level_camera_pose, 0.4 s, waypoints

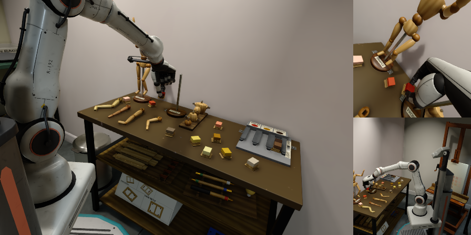R -43 348 1040, 17 98 5, 23 -9 97, 11, tips 22 43 176, 22 87 177, 10 64 89, -15 61 80, -31 60 72. Base. Camera 450, 5 43 90, 99 -11 0
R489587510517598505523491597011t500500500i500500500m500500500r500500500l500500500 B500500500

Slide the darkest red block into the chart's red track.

R491583492520598497553492584000t502521494i503481494l501500500
